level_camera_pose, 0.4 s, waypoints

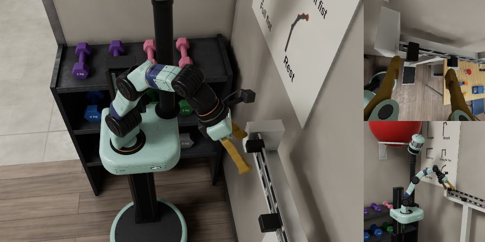R 141 659 452, 57 79 -21, -6 -22 -97, 100. Camera 2033, 0 77 63, 100 0 0
R535665363557579479494478403100

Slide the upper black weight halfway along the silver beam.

R537667356558577475491475404100
